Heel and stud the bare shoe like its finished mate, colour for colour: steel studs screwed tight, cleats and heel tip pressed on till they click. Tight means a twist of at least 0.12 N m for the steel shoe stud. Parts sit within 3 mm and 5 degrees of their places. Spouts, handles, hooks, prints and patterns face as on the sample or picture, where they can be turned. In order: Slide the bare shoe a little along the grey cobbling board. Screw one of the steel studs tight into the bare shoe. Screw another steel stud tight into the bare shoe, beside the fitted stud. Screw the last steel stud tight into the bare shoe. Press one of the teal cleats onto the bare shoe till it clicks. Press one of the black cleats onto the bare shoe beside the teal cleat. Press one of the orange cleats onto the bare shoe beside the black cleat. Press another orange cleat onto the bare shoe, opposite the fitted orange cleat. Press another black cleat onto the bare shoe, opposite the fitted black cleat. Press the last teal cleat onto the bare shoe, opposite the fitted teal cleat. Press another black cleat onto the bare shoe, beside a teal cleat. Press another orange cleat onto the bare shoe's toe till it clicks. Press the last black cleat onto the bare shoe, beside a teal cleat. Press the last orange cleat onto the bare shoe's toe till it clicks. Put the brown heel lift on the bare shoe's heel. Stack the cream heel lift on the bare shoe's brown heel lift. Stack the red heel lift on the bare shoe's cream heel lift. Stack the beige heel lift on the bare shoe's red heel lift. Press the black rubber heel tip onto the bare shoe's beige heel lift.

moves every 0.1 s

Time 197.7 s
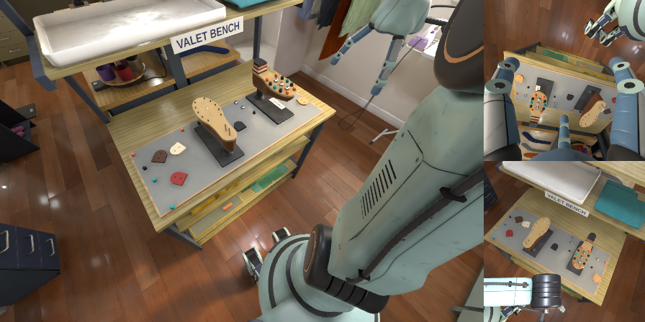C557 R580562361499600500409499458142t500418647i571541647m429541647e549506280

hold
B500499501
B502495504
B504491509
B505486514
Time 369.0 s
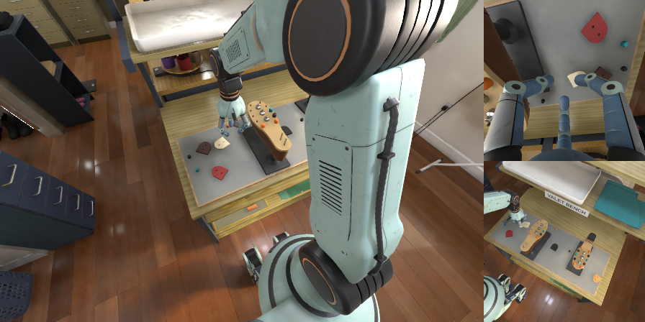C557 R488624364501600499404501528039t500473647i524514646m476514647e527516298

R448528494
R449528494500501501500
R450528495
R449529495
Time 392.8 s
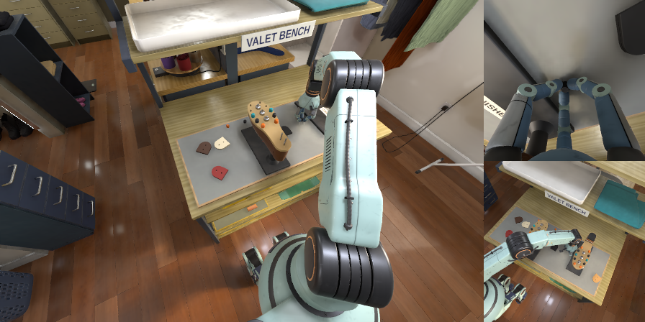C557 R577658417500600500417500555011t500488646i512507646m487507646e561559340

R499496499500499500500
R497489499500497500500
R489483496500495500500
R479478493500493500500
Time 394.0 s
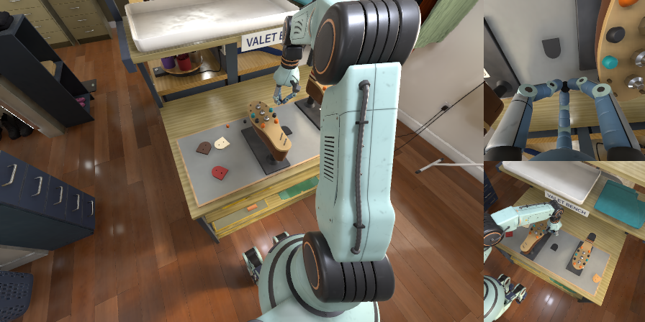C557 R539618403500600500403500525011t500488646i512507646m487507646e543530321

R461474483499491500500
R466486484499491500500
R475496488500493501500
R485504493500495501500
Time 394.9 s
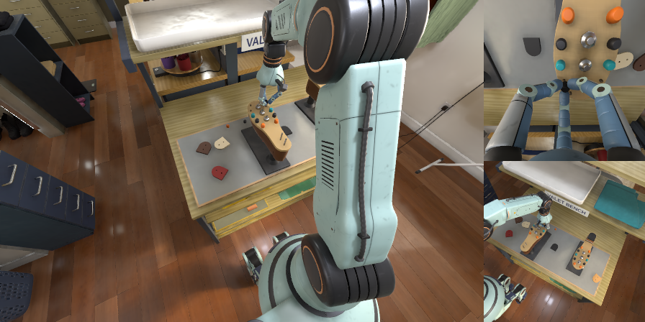C557 R525614396500600500401500512011t500488646i512507646m487507646e537525314

hold
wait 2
R501503500
R502506500
R502506500
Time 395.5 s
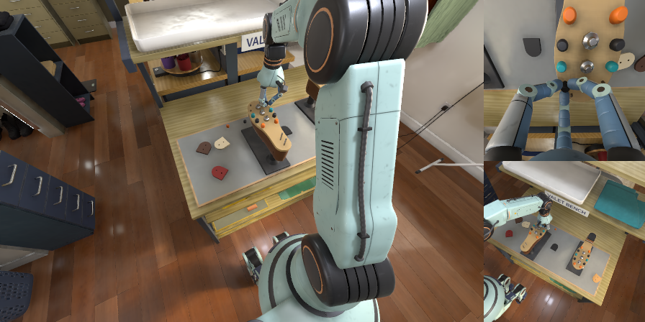C557 R525616396500600500401500512011t500488646i512507646m487507646e537525315

R501505501
R500504500
R500504500
Ri490496495m510493494
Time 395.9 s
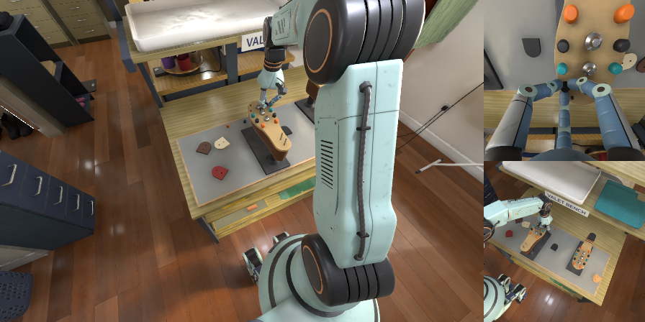C557 R525618396500600500401500512011t500488646i512507646m487507646e537526315

R500501500
hold
hold
R499499500t500506497i493496496m508496495
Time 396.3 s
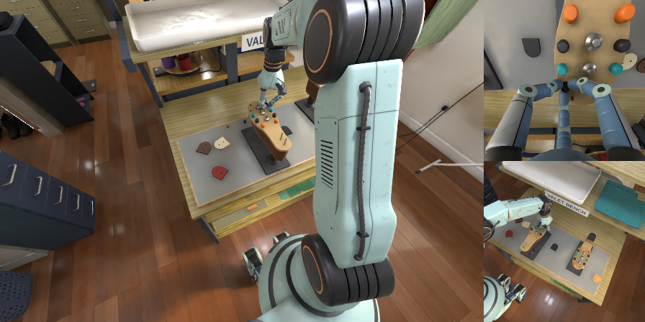C557 R525618396500600500401500512011t500488646i512508646m487506646e537526315

Rt500502499i498499499m503499499
R499499500t500499500i501500500m499501500
R499499500t500497500i503502500m497501500
R499497500t500496500i503502500m497502500
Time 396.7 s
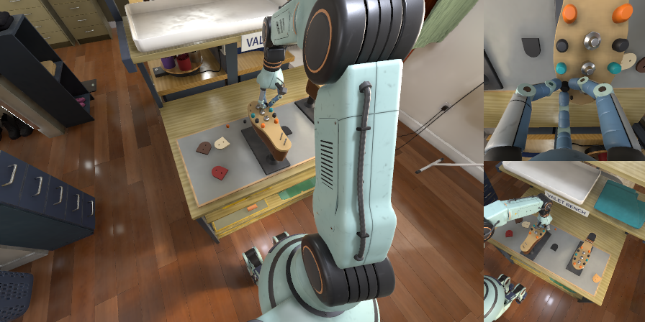C557 R525617396500600500401500512016t500486646i514509646m485508646e537526315

R499494500
R500490500t500497500i501500500m499501500
R500489500
R500493500t500498500
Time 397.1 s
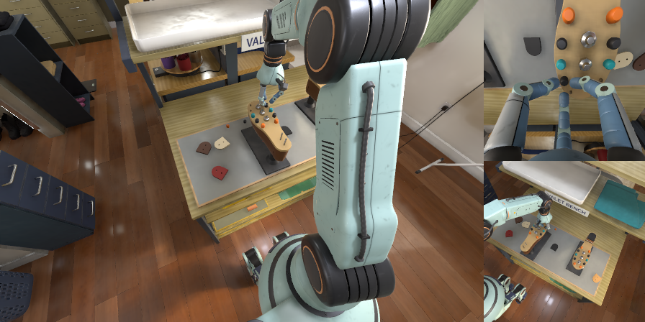C557 R525613396500600500401500512020t500482646i516509646m484509646e537525314

R500498500i501500500
Rm500501500
hold
Rt500504500i497498500m504498500
R500501500
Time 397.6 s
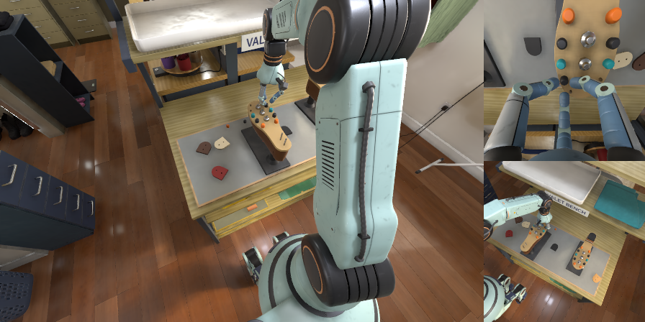C557 R525613396500600500401500512018t500484646i515509646m485509646e537525314

Rt500505500
R500502500t500505500i497498500m504498500
Rt500504500i497498500m504498500
R500501500t500505500i497498500m504498500
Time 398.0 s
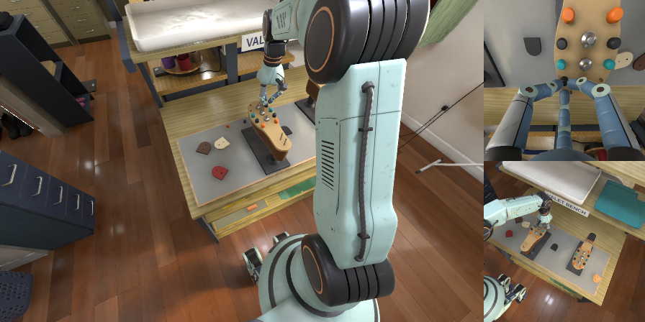C557 R525614396500600500401500512008t500489646i512507646m490506647e537525314

R500501500t500505500i496498500m504498500
R500502500t500505500i496498500m504498500
R500502500t500504500i496498500m504497500
R500506500i496498500m504497500
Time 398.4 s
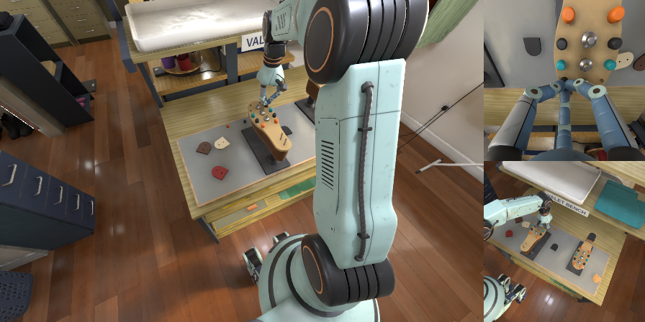C557 R525615396500600500401500512001t500493647i508505647m493505647e537525314

R500509500i496497500
R500511500t500506497i494496496m507495495
R500514500t500513493i485491490m516490489
R500514500t500508496i491494494m511493494
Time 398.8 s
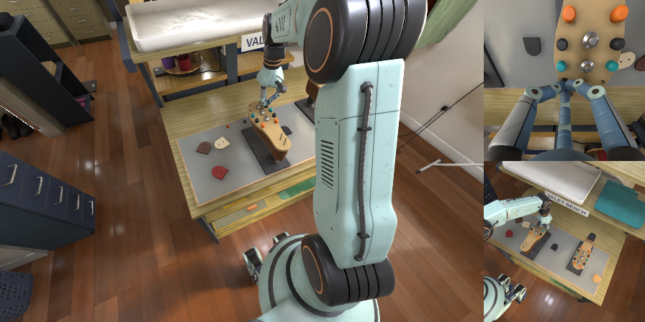C557 R525616397500600501401500512000t500495646i508505647m493505647e537525315

Rt500506497i492495495m509493495
hold
hold
R500496500499499500500t500504498i494496496m507495496
R503482502499498500500t500493500i503501499m497500499
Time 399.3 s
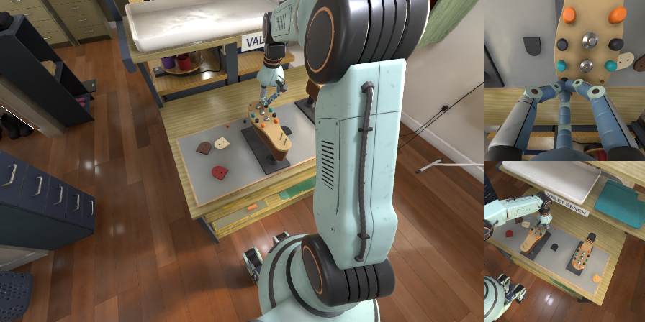C557 R525613396500600500401500511000t500494646i507505646m494505647e537525314

R515481510500496500500t500482500i514507500m486507499
R527494517501496500500t500479500i517509501m483509500
R532519523501496500500
R530539525501495500500
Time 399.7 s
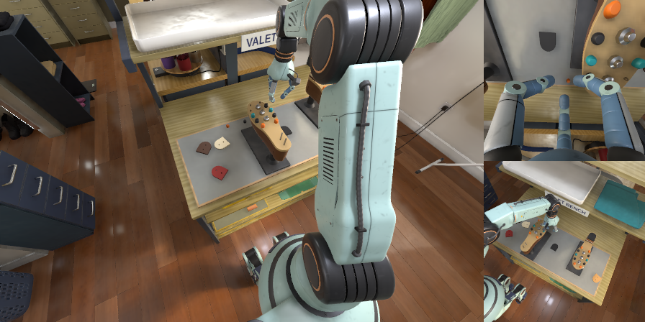C557 R536616404500600501400499505036t500473646i523513647m478513647e541528319

R524551524501495500500
R516554522501496500500
R507557522501496500500
R498557523502495500500
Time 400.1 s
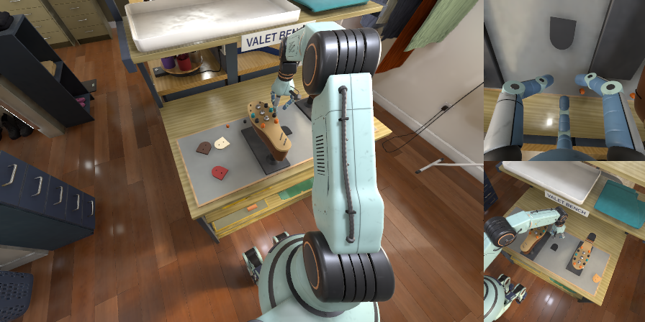C557 R542640415499600502400499498039t500472646i524514647m476514647e544542331

R481549522502495500500
R465536519502496500500
R458519513502496500500
R459506508501496501500
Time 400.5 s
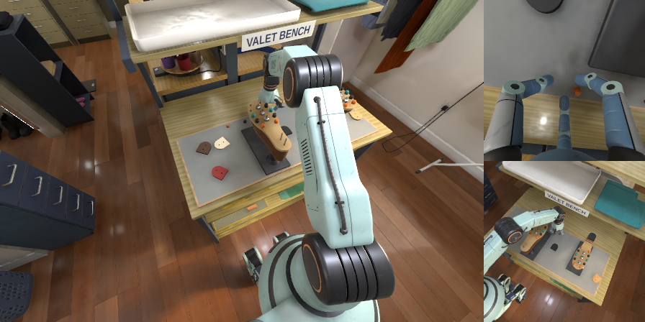C557 R528653421499600503400499491039t500472646i524514647m476514647e538557339

R470501504501497501500
R482503502
R492502501501499500500
R498501500
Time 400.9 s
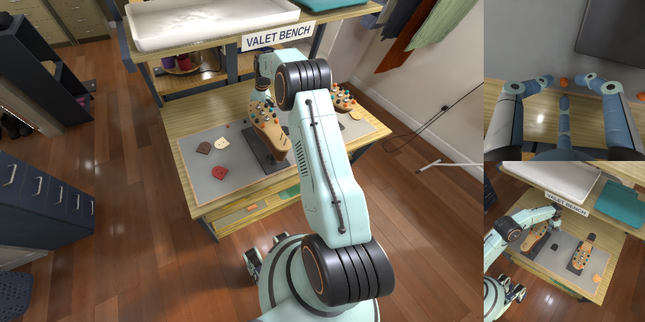C557 R520654422498600504401499489039t500472646i524514647m476514647e534559340

hold
hold
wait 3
R499501502
R499503503
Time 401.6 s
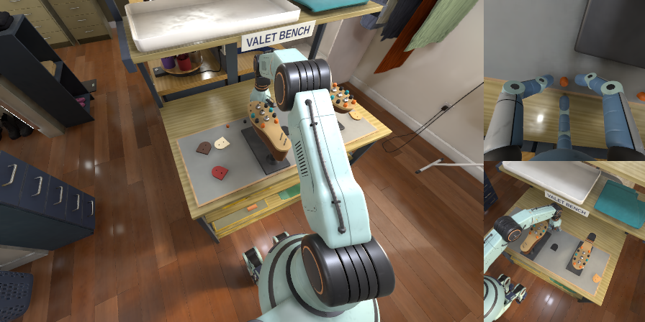C557 R520654423498600504401499489039t500472646i524514647m476514647e534560340

R499504502
R500504501
R500505500
R500507500
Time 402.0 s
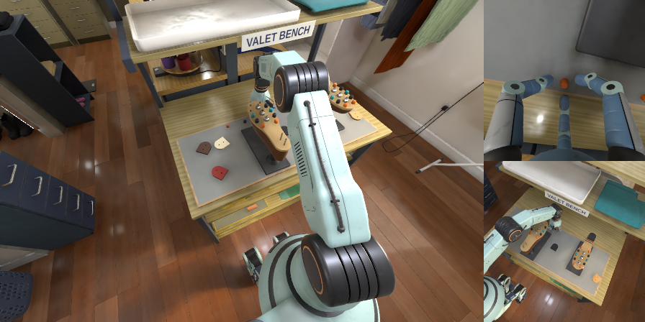C557 R520656423498600504401499489039t500472646i524514647m476514647e534561341

R500507500
R500505500
R500503500
hold
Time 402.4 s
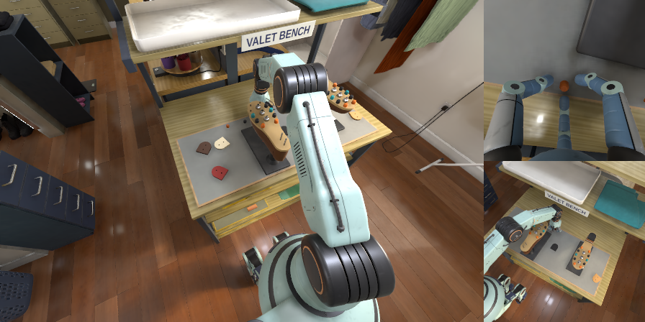C557 R520658423498600504401499489039t500472646i525514647m476514647e534562341

hold
Rt500505500i495497500m505497500
hold
Rt500505500i494497500m505497500
Rt500505500i494497499m505497499
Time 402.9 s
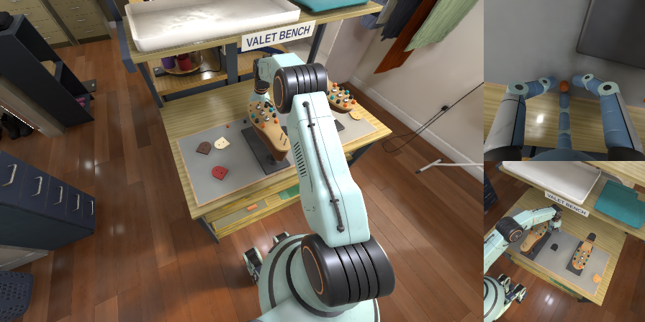C557 R520658423498600504401499489029t500477646i520511647m481511647e534562341

Rt500504500i494497499m505497500
Rt500505500i495497500m504497500
Rt500505500i496498500m504498500
Rt500505500i496498500m505497500
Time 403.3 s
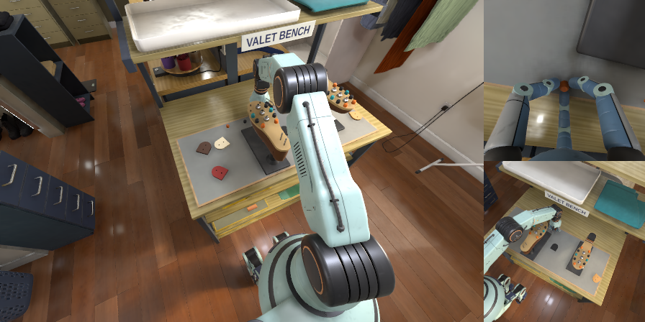C557 R520658423498600504401499489016t500484646i514508647m486508647e534562341

Rt500505500i495497500m505498500
Rt500505500i495497500m505497500
Rt500502499i497498498m503498498
Rt500505497i493496495m508495495
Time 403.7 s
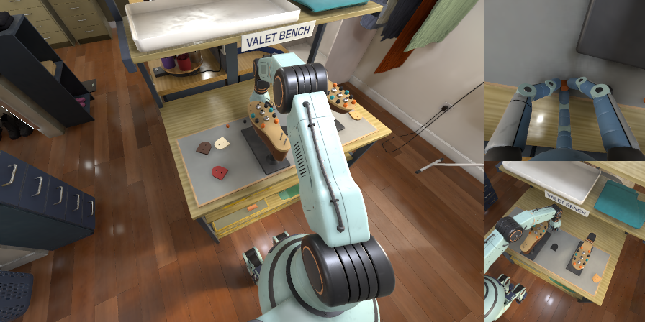C557 R520658423498600504401499489012t500485647i513507647m488507647e534562341

Rt500508495i489494492m512493492
Rm511494493
Ri490494495
Rm510494494
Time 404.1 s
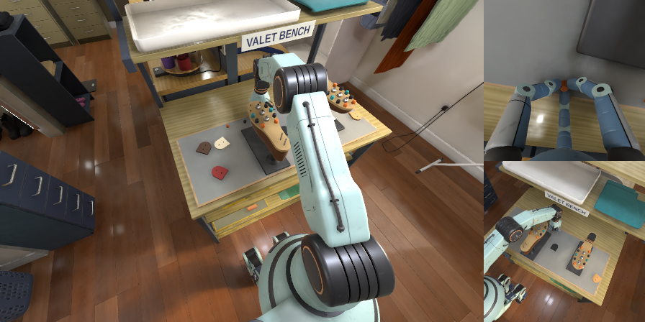C557 R520658423498600504401499489011t500486646i512507646m489506646e534562341

hold
hold
R504494500500497500500
R509490499500494500500
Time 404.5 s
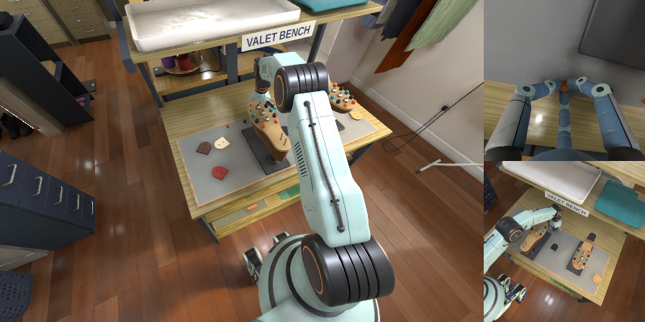C557 R521656423498600504401499485011t500486646i512507646m489506646e534562341

R521493497499491500500
R531495493499488499500
R532484482499486499500
R527467472499486499500
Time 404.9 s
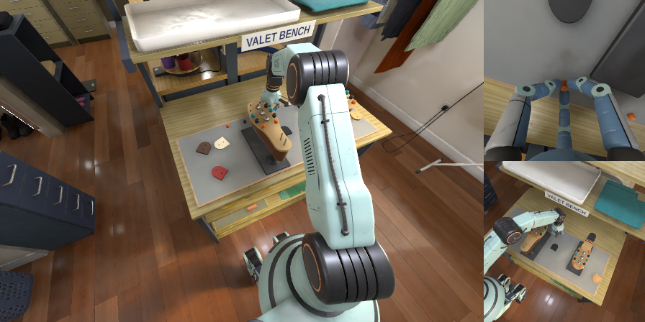C557 R534651417498600503405499468011t500486646i512506646m489506646e539554338

R517453473499487499500
R507445480499486499500
R497441488499486499500
R487443493499487499500
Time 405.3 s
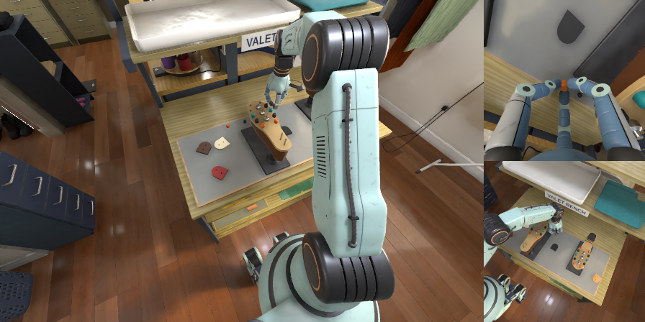C557 R535627410499600502414500449011t500486646i512506646m489506646e541537327

R476449492498486499500
R469458488498486499500t500508496m509493495
R468475486499487499500
R472491485499488500500
